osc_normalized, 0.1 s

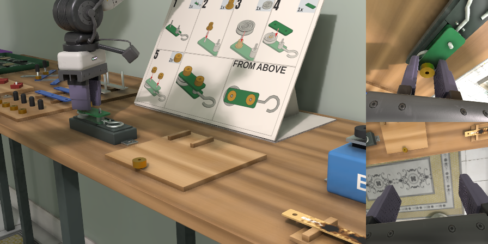R 446 36 306, -5 40 -92, 100 5 -3, 94. L 58 212 57, 0 0 -100, 47 -88 0, 28. Camera 940 -272 291, -74 61 -28, 65 76 -4

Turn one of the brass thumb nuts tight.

[0.000, 0.000, 0.000, 0.000, 0.000, 0.000, -1.00, 0.001, -0.004, 0.001, 0.000, -0.002, 0.364, 0.41]
